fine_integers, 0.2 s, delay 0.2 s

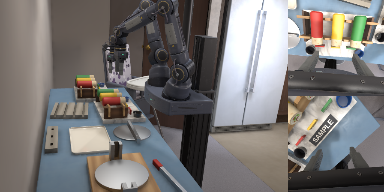R 322 -403 171, 0 0 -100, -68 -74 0, 65. L 360 -7 252, 1 -1 -100, 4 -100 1, 80. Base. Camera 668 1553 590, -27 -92 -29, -96 27 6
32233,-40313,17115,29263,-11369,-19,6500,36031,-749,25246,31335,646,94,8027,0,0,0

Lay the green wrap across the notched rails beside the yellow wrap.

32232,-40330,17115,29256,-11368,-8,6500,34255,2564,25180,31426,655,19,8027,-1,-15,-1
